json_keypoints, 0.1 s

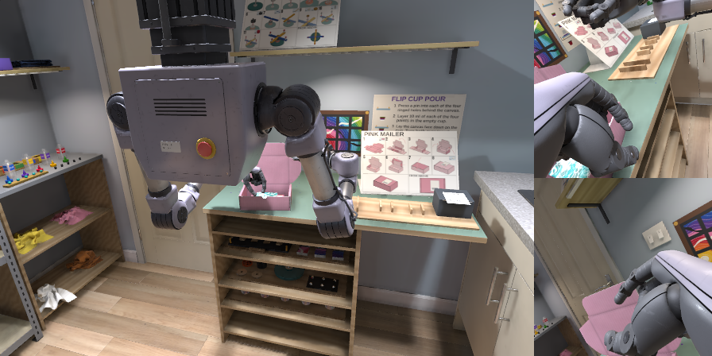R 524 -121 1070, -1 97 -26, 93 10 35, 20, tips 15 22 124, 23 70 126, 5 44 74, -11 40 66, -27 38 59. L 423 15 940, -8 -30 -95, -66 73 -17, 9, tips 15 -30 124, 22 -63 125, 5 -44 74, -11 -41 66, -27 -37 59. Base. Camera -701 -383 1448, 89 29 -36, 29 -96 -4
{"right": {"points": [524.7, -236.5, 1101.2, 505.1, -122.8, 1062.8, 542.4, -118.6, 1077.0], "thumb": [15.0, 21.8, 124.1], "index": [22.6, 70.4, 125.6], "middle": [5.0, 43.5, 74.0], "ring": [-11.3, 40.4, 65.7], "little": [-27.1, 37.9, 59.4]}, "left": {"points": [433.1, 51.1, 1053.9, 413.6, 25.6, 937.4, 432.5, 4.5, 942.4], "thumb": [14.9, -29.8, 124.2], "index": [21.9, -63.4, 125.2], "middle": [5.0, -43.7, 74.4], "ring": [-11.3, -40.5, 66.0], "little": [-27.0, -37.2, 59.5]}, "base": [0.0, 0.0, 0.000]}

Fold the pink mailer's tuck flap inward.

{"right": {"points": [524.7, -236.6, 1101.2, 505.0, -122.8, 1062.8, 542.5, -118.6, 1077.0], "thumb": [15.0, 21.6, 124.6], "index": [22.6, 70.0, 125.9], "middle": [5.0, 42.9, 74.3], "ring": [-11.5, 40.4, 65.1], "little": [-27.1, 37.8, 59.4]}, "left": {"points": [433.1, 51.1, 1053.9, 413.5, 25.6, 937.4, 432.6, 4.3, 942.5], "thumb": [14.9, -29.5, 124.3], "index": [21.8, -63.6, 125.2], "middle": [5.0, -44.2, 74.1], "ring": [-11.3, -40.5, 66.1], "little": [-27.2, -37.2, 59.6]}, "base": [1.5, -0.5, 0.003]}
